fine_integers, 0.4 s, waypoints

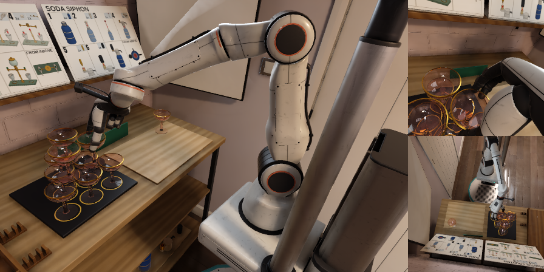R 617 251 224, 17 31 -93, 86 -51 -1, 81, tips 21 13 177, 34 116 178, 9 113 178, -14 60 80, -31 60 72. Base. Camera -103 613 699, 51 -70 -50, -77 -63 11
61742,25053,22384,-25329,-14477,-4616,8089,2107,1261,17654,3405,11618,17808,915,11342,17808,-1392,5991,7965,-3137,5968,7203,0,0,0

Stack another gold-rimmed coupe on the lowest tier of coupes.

61685,25003,22345,-25482,-14342,-4592,10051,2101,281,17656,3409,12766,17810,918,12787,17807,-1391,5891,8166,-3138,5868,7403,-60,91,2
